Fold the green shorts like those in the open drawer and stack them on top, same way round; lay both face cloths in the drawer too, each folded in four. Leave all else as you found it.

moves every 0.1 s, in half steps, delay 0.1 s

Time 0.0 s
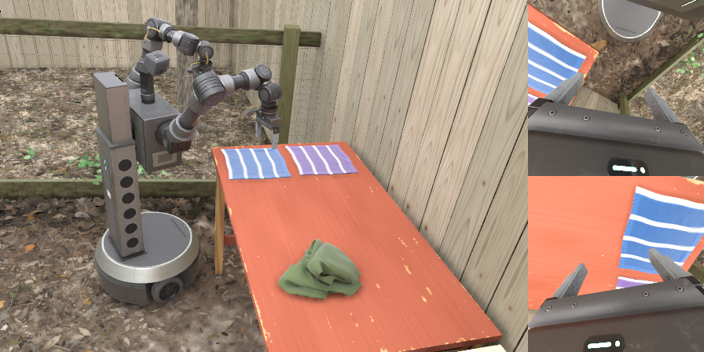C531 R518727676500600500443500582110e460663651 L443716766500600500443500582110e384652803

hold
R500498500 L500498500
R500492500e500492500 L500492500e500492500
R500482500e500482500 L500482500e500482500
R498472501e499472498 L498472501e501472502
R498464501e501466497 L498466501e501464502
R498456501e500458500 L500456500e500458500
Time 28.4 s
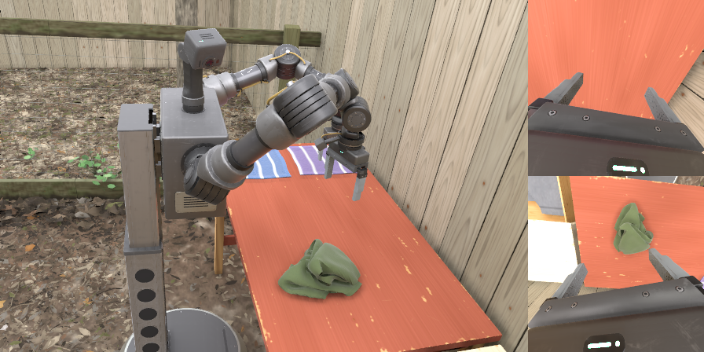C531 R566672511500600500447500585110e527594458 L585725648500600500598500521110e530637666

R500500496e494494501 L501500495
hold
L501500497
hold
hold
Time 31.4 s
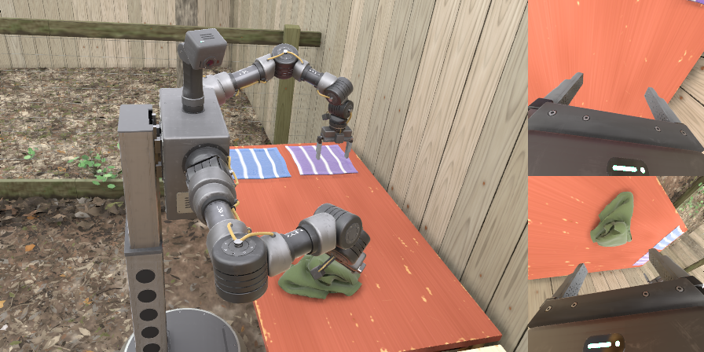C531 R562709481505574567414469541110e501652405 L584725648500600500598500522110e528637668

R496548591517472490500e558586515
R494542587510476494500e563568523
R494532585504476495500e572550532
R492528581501478497500e572540536
R492524577498476497500e574522540
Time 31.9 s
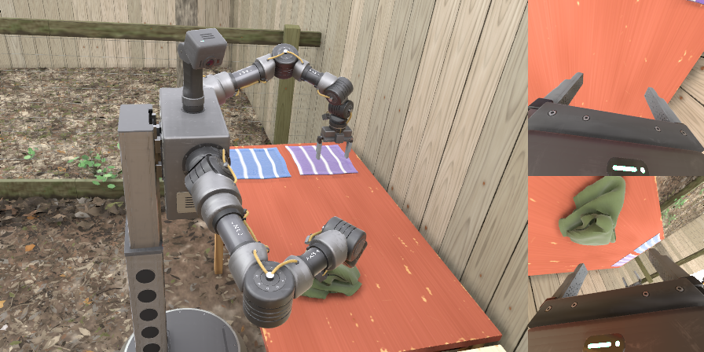C531 R561720503493566575406471516110e515673410 L584725648500600500598500522110e528637668

R490522569494476497500e574510542
R488518563490476494500e576498546
R488516554485476495500e572486548
R489514544482476492500e572474551
R490514534479478492500e569462550
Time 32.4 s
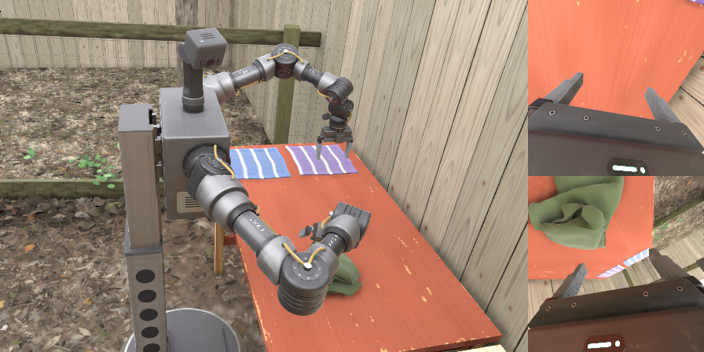C531 R558725519481572567403475499110e533675420 L584725649500600500598500522110e528637668

R491514524478478490500e561450548
R495512512477480488500e554446545
R501508502474482487500e545442548
R506508494473484486500e540436544
R510506485471486487500e534432545
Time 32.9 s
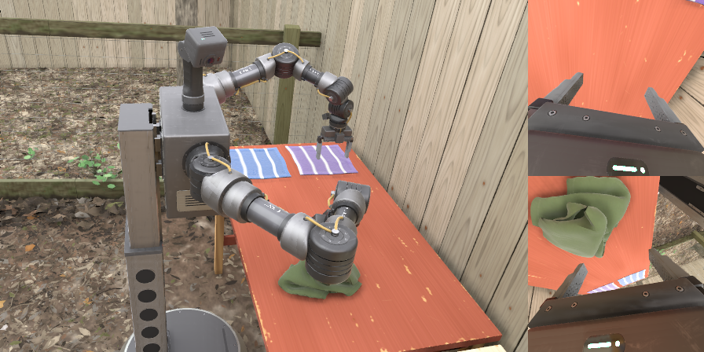C531 R557728523478585547402483486110e547664432 L584725648500600500598500522110e528636668

R516498479473486486500e526430545
R517496474473488486500e521434539
R520494467473490486500e514434536
R521492464473494486500e509438532
R523490463476496486500e504438530
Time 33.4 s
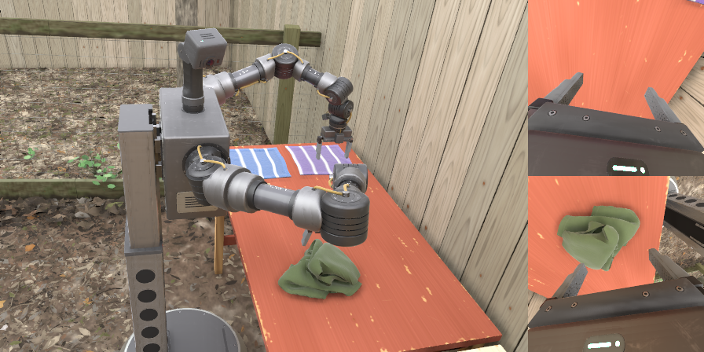C531 R561728517485596524403491479110e553647442 L584725649500600500598500522110e528637668

R521488464478496487500e500442528
R519486466481496488500e496446525
R518486468481498488500e497454523
R518486471484498489500e495460519
R515488475486500492500e497468518
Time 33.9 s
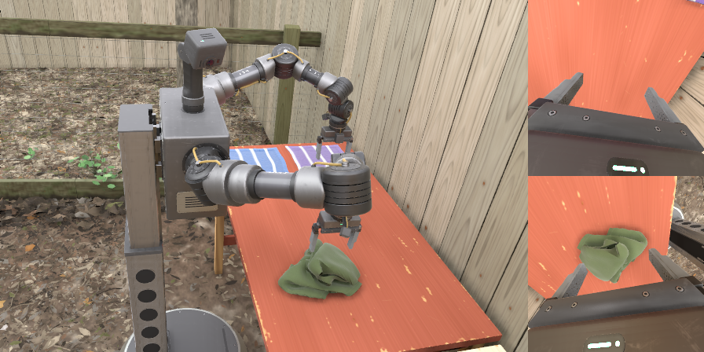C531 R566725508496600507403497477110e553634448 L584725649500600500598500522110e528637668

R511488480490500494500e495474512
R507490484492500495500e496480509
R504494491
R502498496497500499500
hold
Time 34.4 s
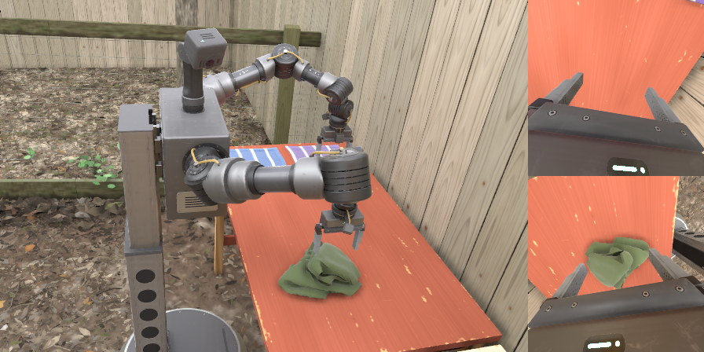C531 R569722504500600500403500477110e552628451 L584725649500600500598500522110e528637668

R500500500
hold
hold
L487512461500500500460
L474528425
L465536402
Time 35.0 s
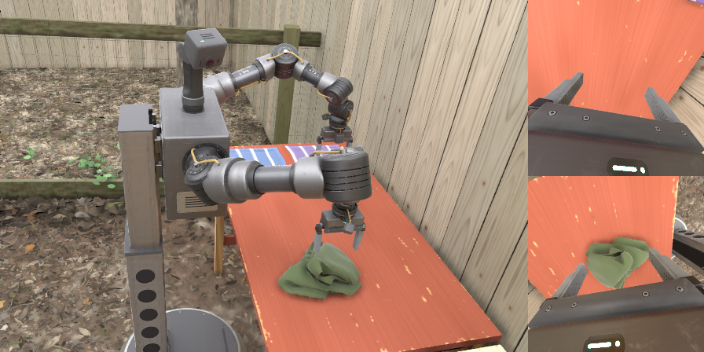C531 R569722504500600500403500477110e552628451 L584726647500600500597500522110e528637667

L466534404
L466536404
L466536404e523518461
L466536404
L466534404
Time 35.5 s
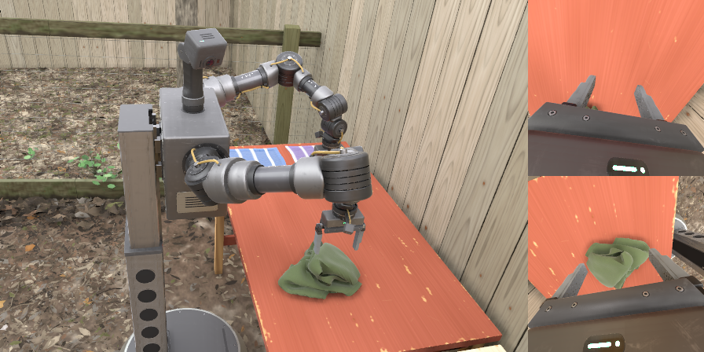C531 R569722504500600500403500477110e552628451 L575735623500600500598500522070e533642661

L465536402
L466536404
L467536405
L466536404e521526434
L466534404e519524426
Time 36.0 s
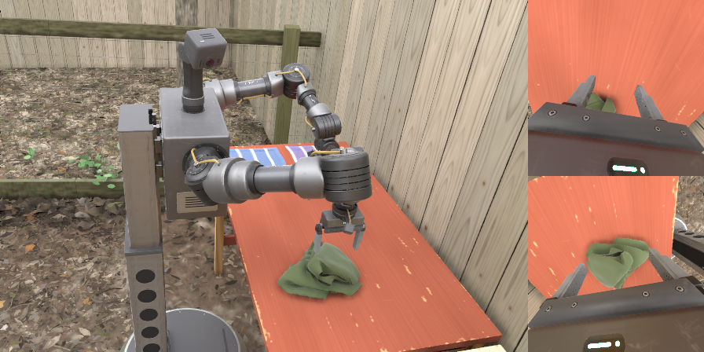C531 R569722504500600500403500477110e552628451 L567744599500600500598500522070e539649647

L466534404500498500500
L466536404
L468534410
L479522441
hold
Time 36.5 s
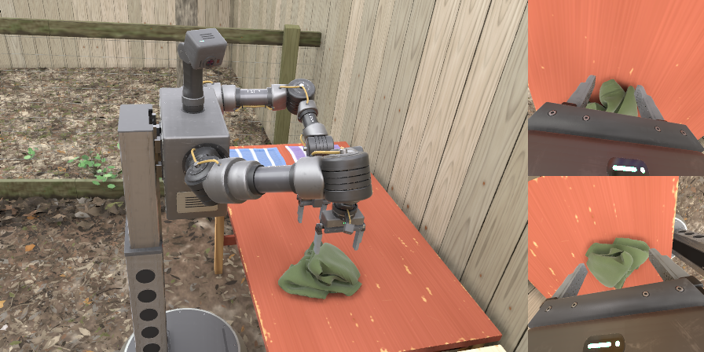C531 R569722504500600500403500477110e552628451 L559752575500600500597500523070e543657628

hold
hold
hold
hold
L508528486
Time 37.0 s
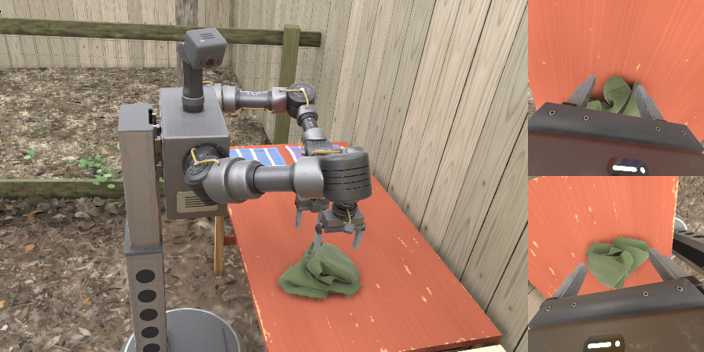C531 R569722505500600500403500477110e552628451 L558754573500600500597500523070e543658625

L516558476
L521578469
L522574471499500498500
L514558480
L505540492e496524486
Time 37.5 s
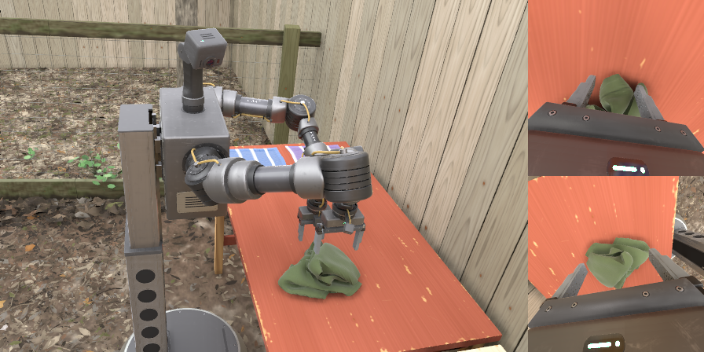C531 R569722504500600500403500477110e552628451 L562766567500600500597500523070e543668618

L500528500
L501526502
L500528500
L500526500
L500518500
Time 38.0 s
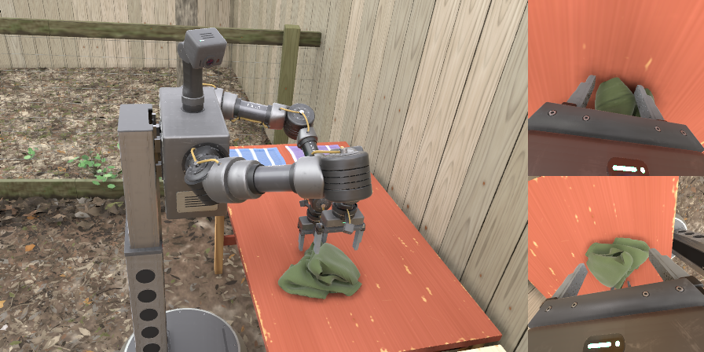C531 R569722504500600500403500477110e552628451 L562775566500600500597500523070e543674615

hold
hold
hold
L498500501500500500486
L499500503500500500472
hold
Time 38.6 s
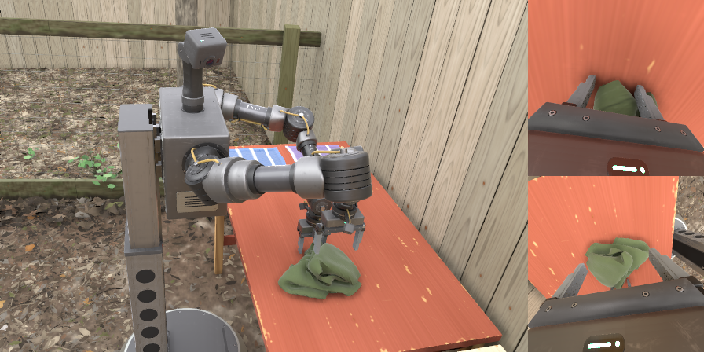C531 R569722504500600500403500477110e552628451 L562777566500600500597500523070e543675614

hold
hold
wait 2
L500500500500500500490
L500500500500500500490
L500500500500500500490
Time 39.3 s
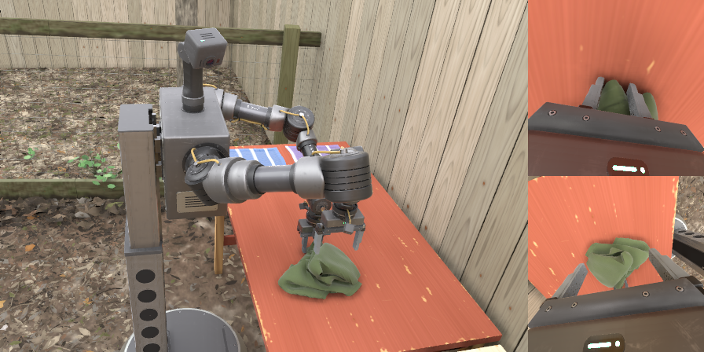C531 R569722504500600500403500477110e552628451 L562777566500600500597500523042e543675615

L500500500500500500495
hold
hold
L498500501500500500490
L498500501500500500490
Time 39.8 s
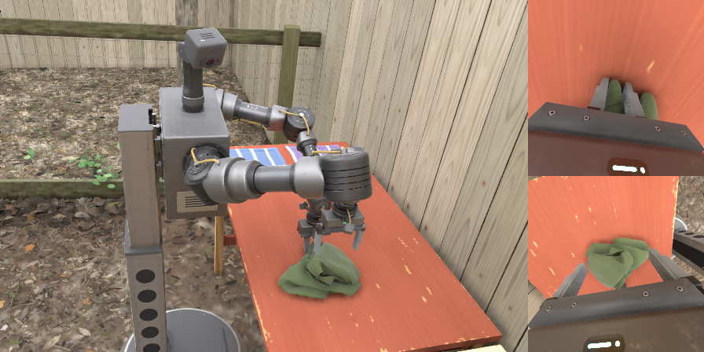C531 R569722504500600500403500477110e552628451 L562777566500600500597500523027e543675615

L500498500500500500496
hold
L500500500
hold
L498500501500500500493
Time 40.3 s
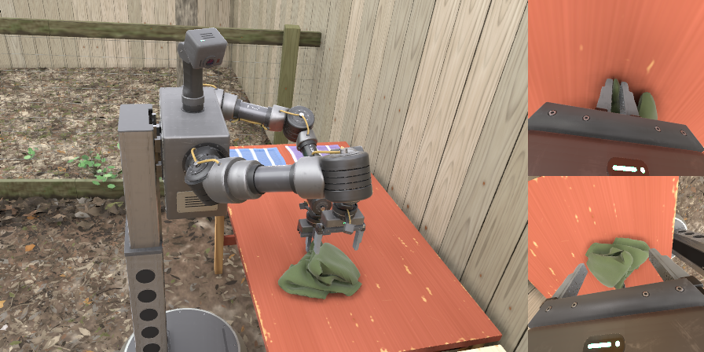C531 R569722504500600500403500477110e552628451 L562777566500600500597500523014e543675615

L500500500500500500493
hold
hold
hold
hold
R500500500
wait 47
R475514533500508500460 L503496512
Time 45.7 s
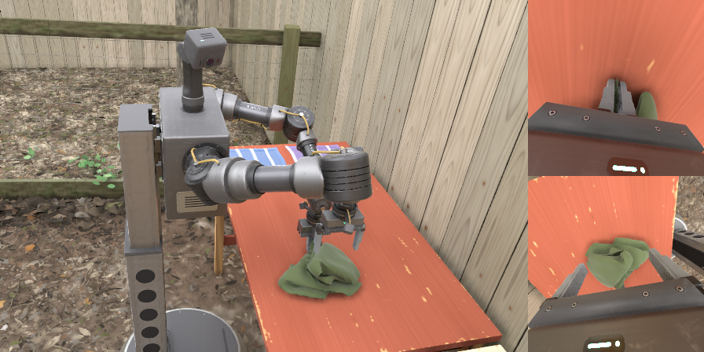C531 R569722504500600500403500477110e552628451 L562777566500600500597500523008e543675615

R454528567500518500460 L504488523
R437538590500522500460 L506484529
R438538592500522500462e544508597 L507482531
R436538589500522500500 L506482529
R438536583500524500500 L506480526
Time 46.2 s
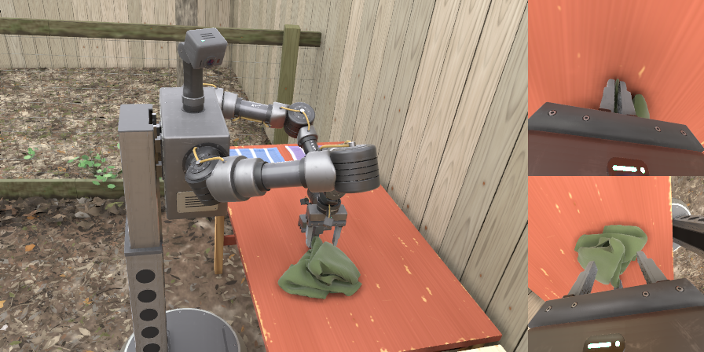C531 R558729519500600500401500490064e560629466 L563774571500600500597500523007e543673619

R436536584502524499500 L505480525
R440542584503522501500 L506480526
R460554558 L505482527
R482570529500506500500e521558555 L506482529501500502500e500478519
R497580506e520568530 L506482526
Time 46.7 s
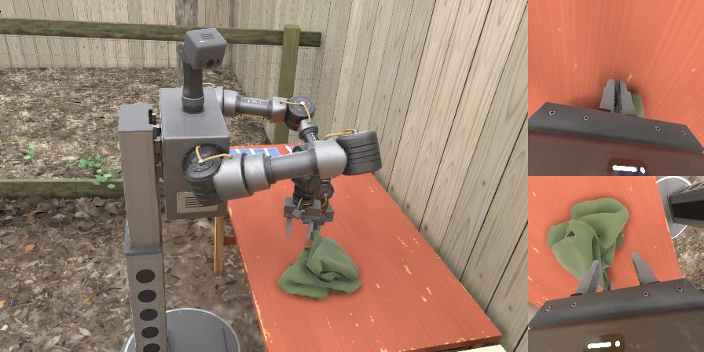C531 R544739539500600500400500507055e568636493 L565770578500600500597500523007e544669626

R500578500e517568518 L506482522
R498552501 L505488516
R499520503
L499498503
R500498500
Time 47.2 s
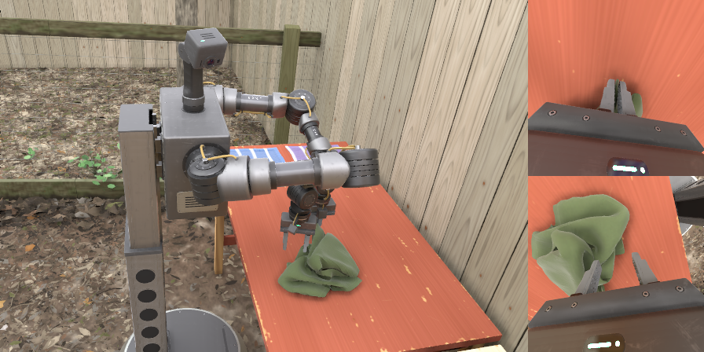C531 R544754540500600500400500508055e571649499 L566766582499600500597500523007e544665629

hold
hold
hold
hold
hold
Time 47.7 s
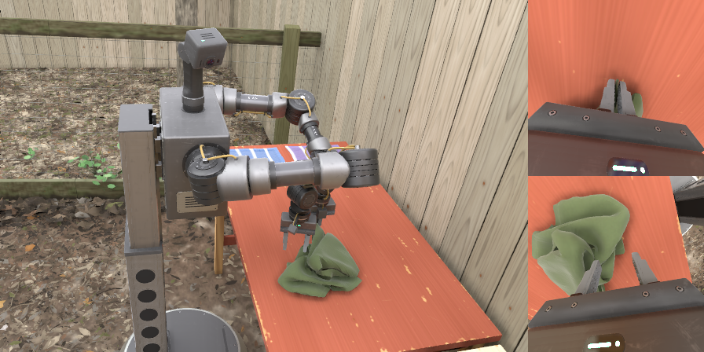C531 R544754540500600500400500508055e571649498 L566766582499600501597500523007e544665629

R498506504495486499491
R496512509489472497500
R492516514484464496500
R492516514483464494500
R492516514483464494500
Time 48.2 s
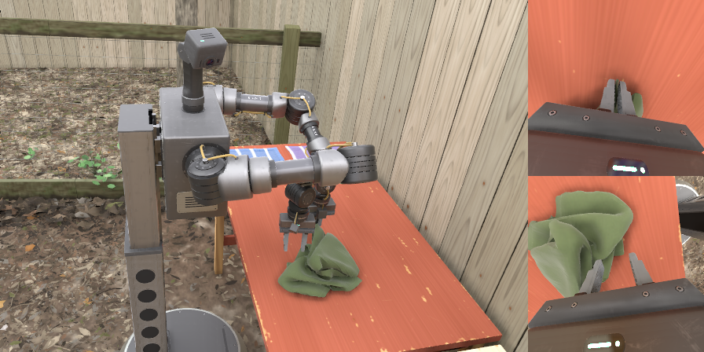C531 R543756541502600494400502493046e571650506 L566766582499600501597500523007e544665629

R495516512483464494500
R494516510484464496500
R494516513484464496500e479508575
R494516513484464496500
R495516515483464494500
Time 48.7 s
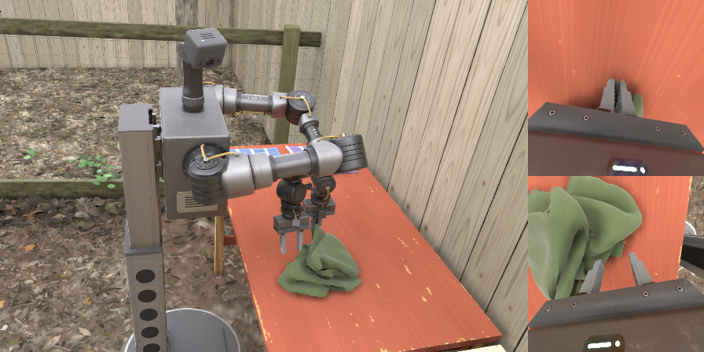C531 R542760544510598482407503463046e567653524 L566766582499600501597500523007e544665629

R495514515483464494500
R495516512484466496500
R499526503489478497500
R506536494
R510544489
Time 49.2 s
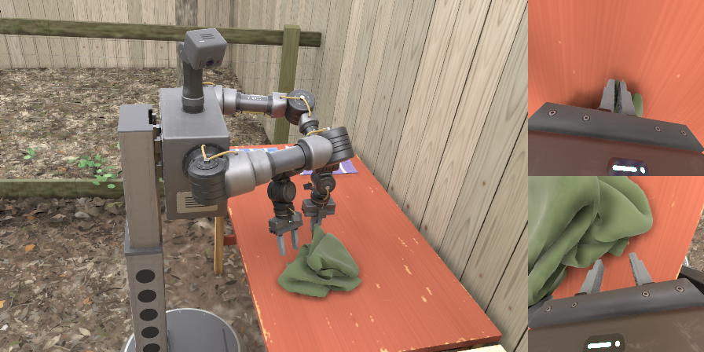C531 R541764547520594473421499439046e561657540 L566766582500600500597500523007e544665629

R511544487
R511544487
R509540488
R505526492
L500500500
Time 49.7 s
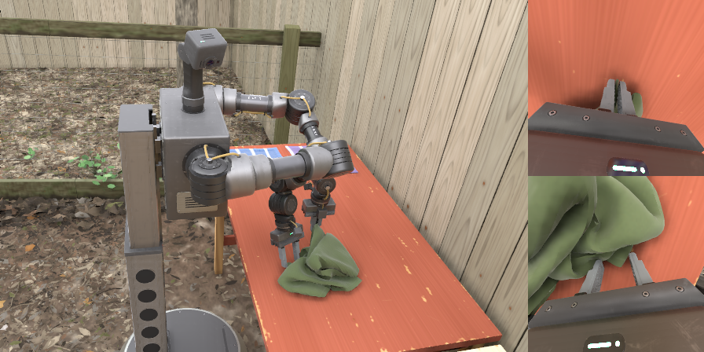C531 R543775544521594473421499438046e563667537 L566766582499600500597500523007e544665629

hold
R499500498
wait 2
R500500500
hold
R500500500500500500490
R500500500502498499490
R500500500502498499490
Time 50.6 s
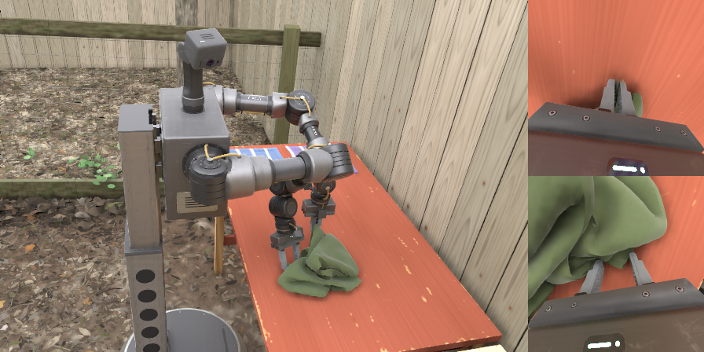C531 R543776544521594473421500438046e563668537 L566767582499600500597500523007e544666629

R500502500500500500490
R500502500500500500490
R500502500500500500490
R500500500500500500490
hold
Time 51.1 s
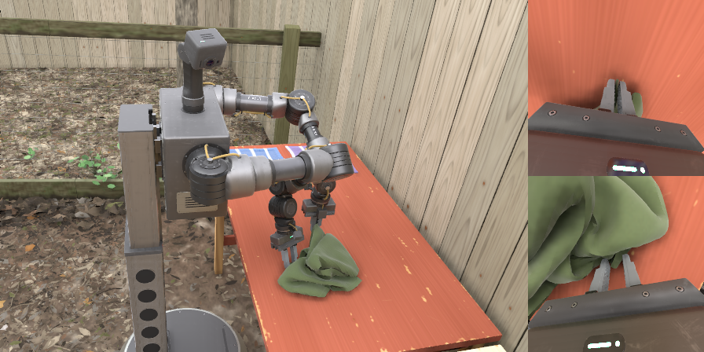C531 R543776544521594474422500438024e563668537 L566767582499600500597500523007e544666629

hold
hold
R500500500500500500492
R500500500500500500492
R500500500500500500495
hold
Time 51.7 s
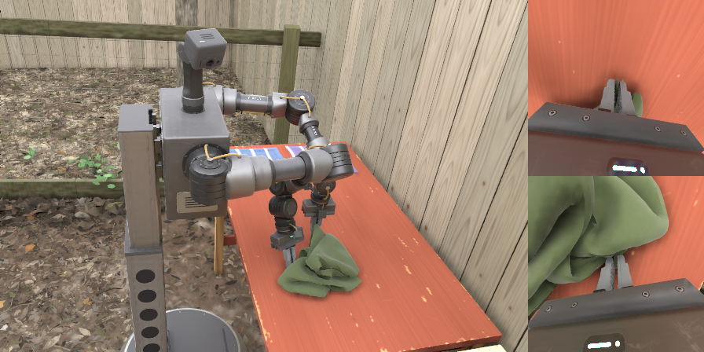C531 R544776544521594474422500438007e563668537 L566767582499600500597500523007e544666629

hold
hold
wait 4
R488500514505506504500 L504498507
R474496527511512507500 L507496512
R466494536515518510500e507516480 L509494516499500498500
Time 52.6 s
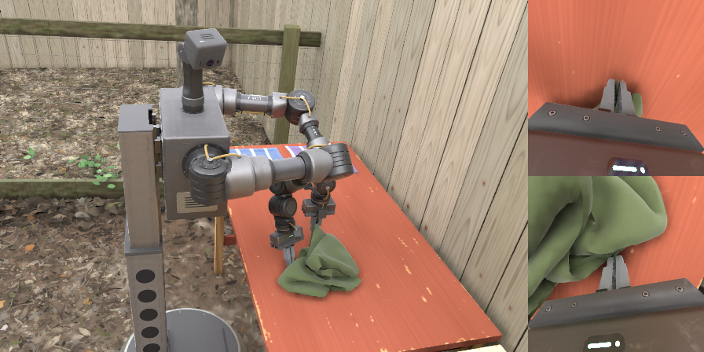C531 R542776545519595475420500440003e563668537 L566766583500600501597500523007e544666629

R466492536515518510500e509516476 L509494516
R466492536515518510500 L509494516
R466490534515516510500 L511494514
R469488530514518508500 L508496514
R472482523514518508500 L509494516
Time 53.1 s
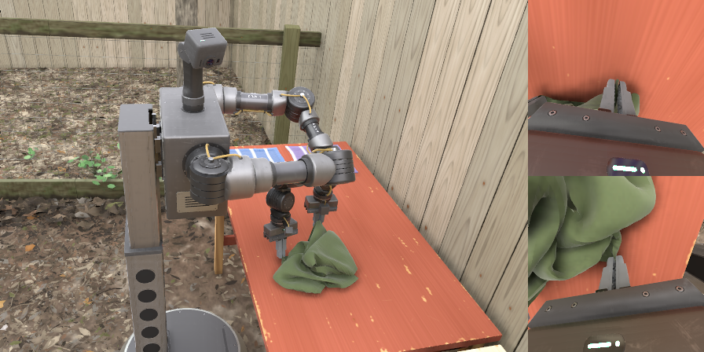C531 R534774554509598485412500452003e565670533 L569765586500600500597500523007e543664632

R474480522516518507500 L509494516
R474478520516516507500 L509494516
R473478521516516507500 L508496514
R473480518516516507500 L508496514
R484488512 L506496510
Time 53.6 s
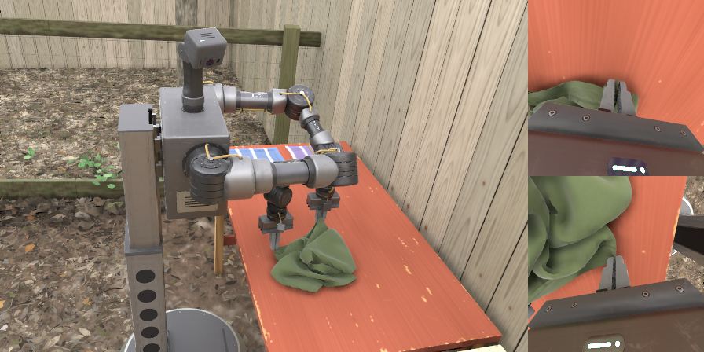C531 R528769559502600497406500465003e566668529 L571764590500600500597500523007e543663635

R493496504504506502500
hold
hold
hold
hold
R508470498500484500500 L500472507500496500500
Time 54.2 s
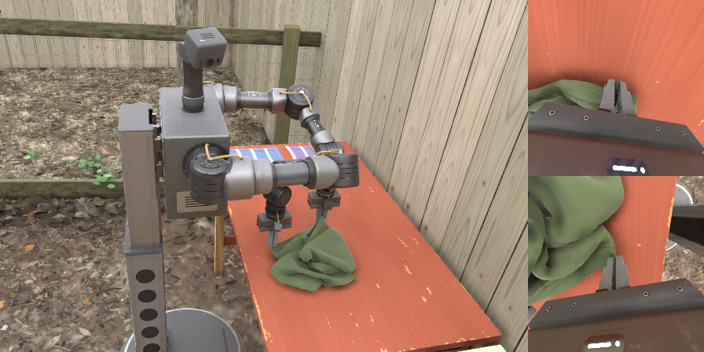C531 R526768560500600500405500469003e567668527 L572764591500600500597500523007e543663635

R519440496500470500500 L498446517500492500500
R526420494500462500500 L500428523499490498500
R523422491500462500500e506420466 L497432523498490501500
R525424492500460500500e501418467 L500430523500490500500
R525424492500460500500 L500430523500490500500
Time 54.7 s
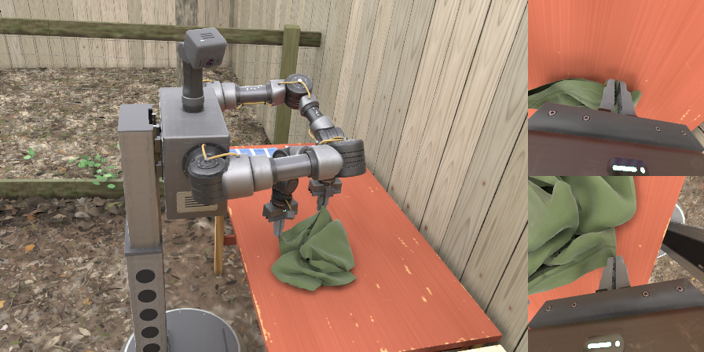C531 R531753559500600500416500446003e568656522 L571751595500600500596500529007e542655641

R525422492500460500500 L500430523500490500500e486448524
R524422493500462500500 L498432524500490500500e485452523
R524422493500462500500 L498432524500490500500e483448522
R524424493500462500500 L497432523498490501500e483454522
R530428492500462500500 L493432523498490501500e480448521
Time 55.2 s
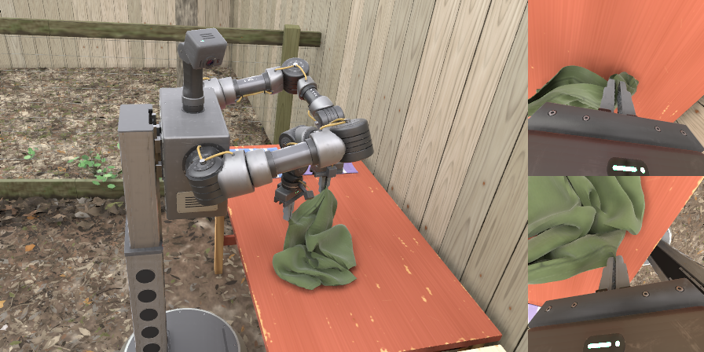C531 R537734557500600501439501421003e567637513 L571734601501600500593499537007e538643647

R535432493500460500500 L484432524500490500500e474438520
R538434494498460501500 L479432527500490500500e471436522
R538434494500462500500 L477432528501490502500
R538434494500462500500 L479432527500488500500
R537434492500462500500 L479434527500490500500e465448523
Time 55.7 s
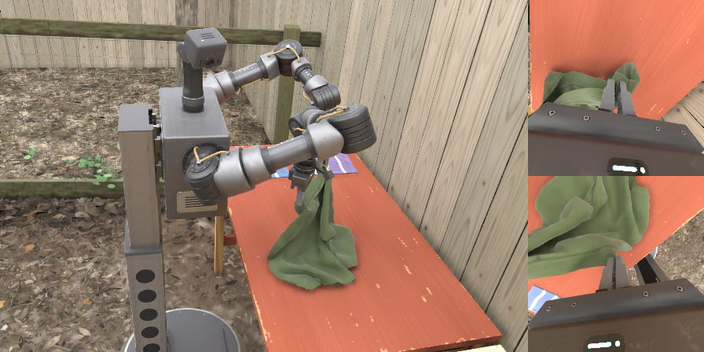C531 R546717555500600501467501405003e563624502 L567717607500600500589500545007e532629653

R538434494500460500500 L479434527500490500500e460438519
R536434495500460500500 L476434526500490500500e459442517
R537434492499460498500 L476432526500490500500e461452521
R535436493499462498500 L478434525500490500500e463460520
R530440496500462500500 L482440517e465454507
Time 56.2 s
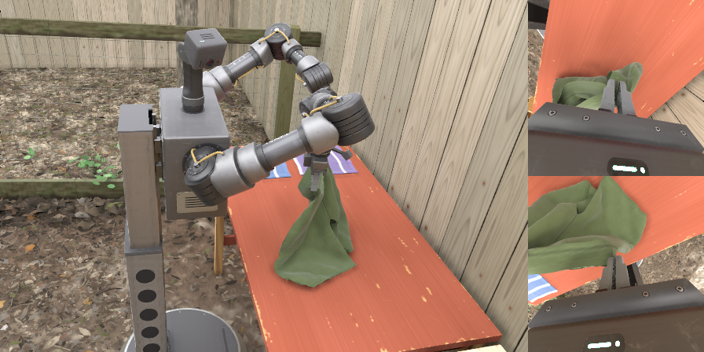C531 R555701553500600500500500400003e558614494 L562701614501600500585500553006e523616659

R522448498500462500500 L484448509e467452496
R519454496500460500500 L488452503e470458492
R517454497499460498500 L487454501e474466495
R515454498499460498500 L487454501
R517452502499462498500e468460505 L486452504
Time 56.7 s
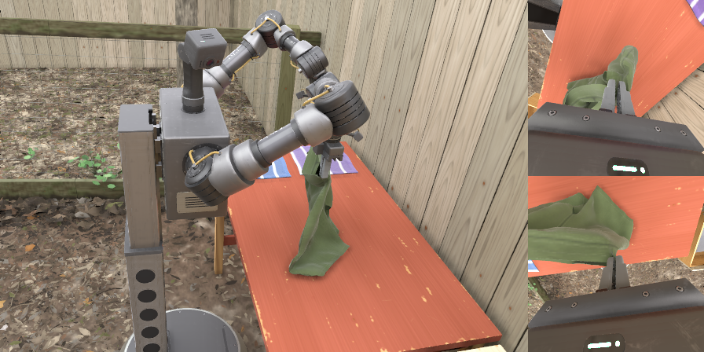C531 R561688553500600501533501406003e553607492 L558689615500600500584500555006e514606659

R517454502500462500500e460454507 L486452504
R516454500500460500500e461456509 L485452502e470466492
R515454498500460500500 L485454502e466460485
R517454497500462500500 L487452501e466462485
R517454497499462498500 L487452501e471470489
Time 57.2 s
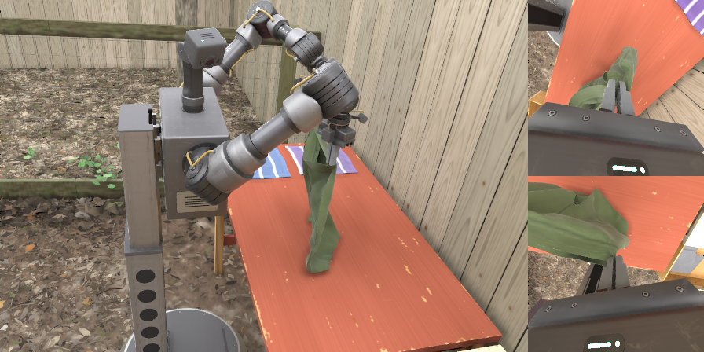C531 R565677553499600501562501422003e544597493 L555677616501600500584500554006e508598658

R517456497497464499500 L488456503e476476491
R511470498497476499500 L490472503
L495488503
L499498503
R502502496500500500500
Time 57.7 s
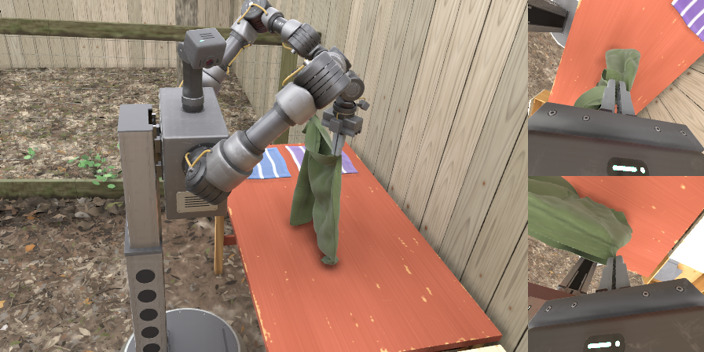C531 R567670553500600500577500436003e540593495 L552670616501600499584500554006e502593657

hold
hold
hold
hold
hold
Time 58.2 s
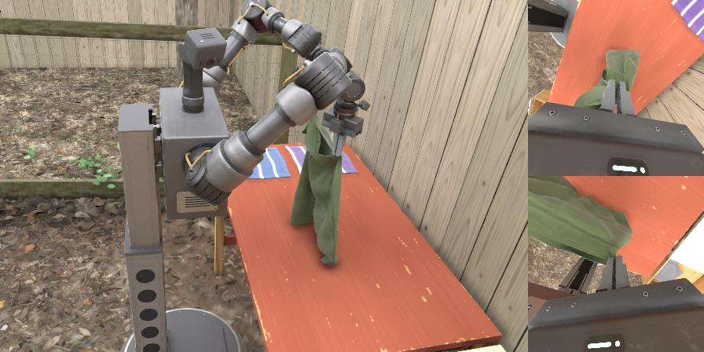C531 R567670553499600501577501436003e540593495 L553670616500600499584500554006e502593657

hold
hold
hold
hold
hold
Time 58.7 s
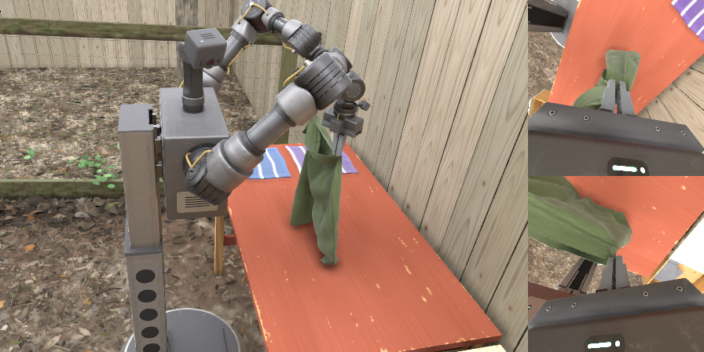C531 R567670553499600501577501436003e540593495 L553670616500600499584500554006e502593657

hold
hold
hold
hold
hold
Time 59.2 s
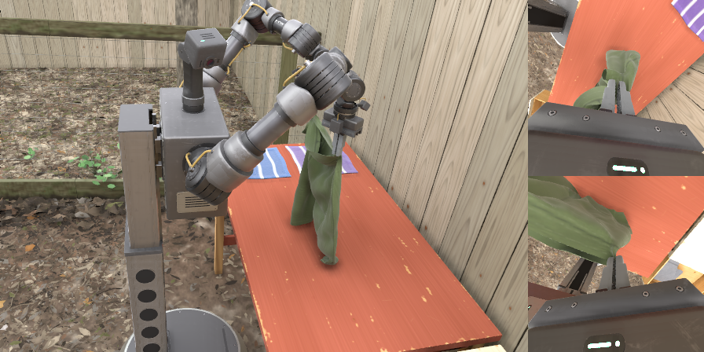C531 R568670553499600501577501436003e540593495 L553670616500600499584500554006e502593657

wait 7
R498500501 L502498499501498502500
R497500506496502498500 L502496496
R497500506 L502498496503498501500
hold
R498500501500500500500
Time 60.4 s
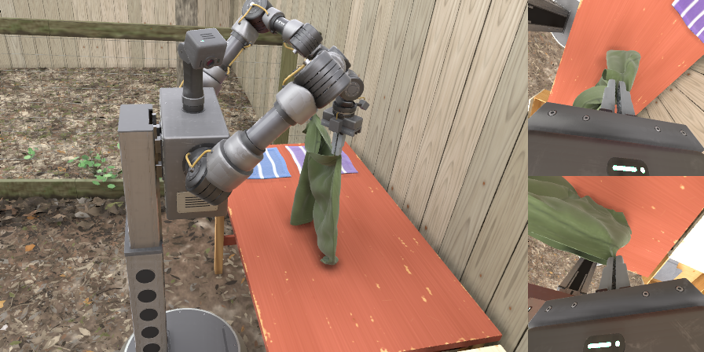C531 R567670554500600499577499436003e539592497 L553669615500600500583500555006e503593655

hold
L499498498
R500498500
hold
L498498501
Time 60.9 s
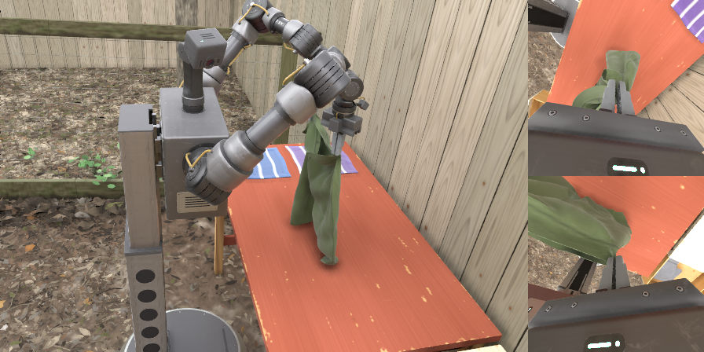C531 R567670554500600499577500436003e539592497 L553670615500600501583500555006e503593655

hold
hold
hold
hold
L499496498
R500490500e500490500 L497488499e499488498
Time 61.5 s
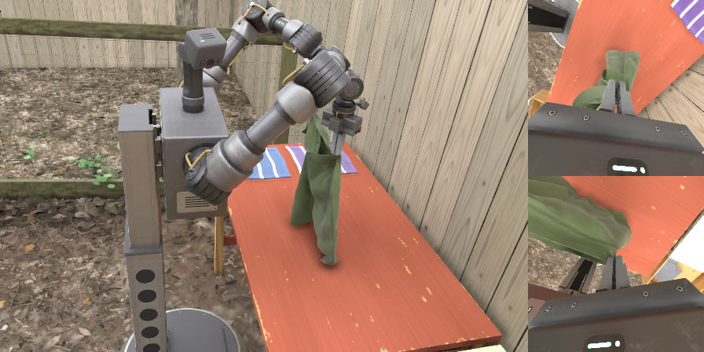C531 R567670554500600499577499436003e539592497 L553669615500600501583500555006e503593655

R500476500e500476500 L498474501e500476500
R499460498e499460498 L498460501e500460500
R497448499e497452499 L500448500e499452498
R497440499e496448500 L499440498e495446496
R498442501e496450500 L499444498e498450497
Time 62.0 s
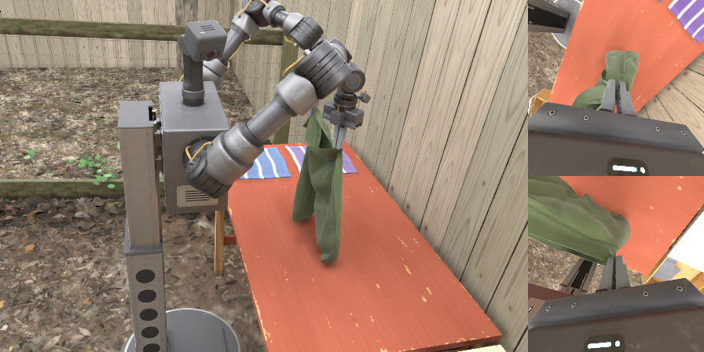C531 R567663554500600499577500436003e539586497 L553662615500600501583500555006e503586655

R499450498e498452501 L498450501e499452498
R500454500e500454500 L500454500e500454500
R500456500e500454500 L500454500e500454500
R500456500e500454500 L500456500e500456500
R499454498e499454498 L498454501e500454500
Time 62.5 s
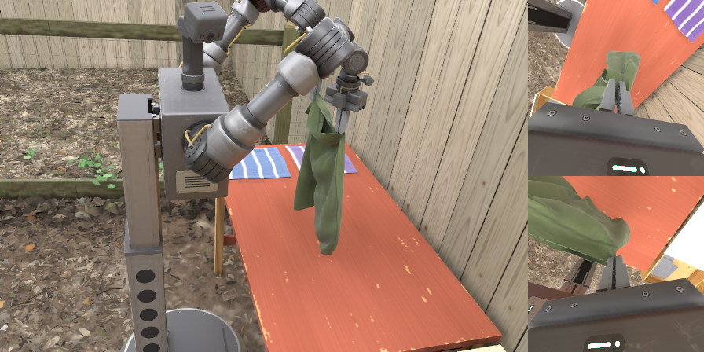C531 R567650555500600499577500436003e539574497 L553650615500600501583500555006e502574654

R499454498e499454498 L498454501e500454500
R497452499e499454498 L498452501e500454500
R499454498e500454500 L500454500e500454500
R500460500e502456499 L500458500e501456502
R500470500e508462498 L500468500e505460504
